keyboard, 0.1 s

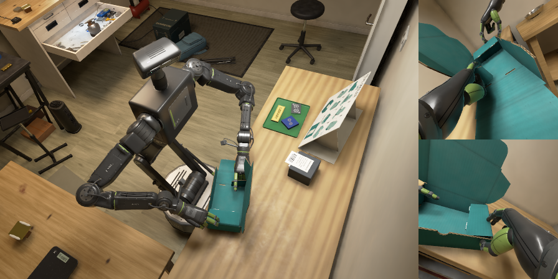R -134 1205 486, 34 94 7, 85 -27 -46, 53, tips 17 25 124, 24 94 124, 5 93 125, -10 41 66, -21 39 59. L 11 1280 703, -7 93 -37, 13 37 92, 0, tips 20 -89 77, 22 -147 91, 6 -40 64, -10 -38 58, -22 -38 54. Base. Camera 2138, -8 79 60, 99 11 0

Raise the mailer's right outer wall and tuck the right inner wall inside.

R> x3 L> index 4 1 3
